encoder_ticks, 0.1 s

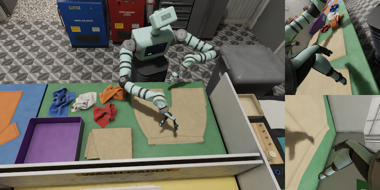R joints 82 42 -45 67 71 -66 -9, 757 -185 931, 48 -34 -81, 59 81 1, 81, tips 13 -10 103, 18 89 104, 3 90 105. L joints 76 60 -51 131 105 -75 28, 395 48 912, 0 0 -100, -21 98 0, 81, tips 13 10 103, 18 -89 104, 3 -89 105. Torso joints 161. Base. Camera 1121 -561 1953, -52 25 -81, 36 93 5
2980,2530,1540,2814,2854,1292,1946,81,13,-10,103,18,89,104,3,90,105,2910,2733,1463,3536,3245,1197,2371,81,13,10,103,18,-89,104,3,-89,105,161,0,0,2048

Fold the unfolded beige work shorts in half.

2981,2529,1540,2814,2853,1291,1946,81,13,-10,103,18,89,104,3,90,105,2909,2734,1464,3536,3245,1197,2370,81,13,10,103,18,-89,104,3,-89,105,161,19,42,2048
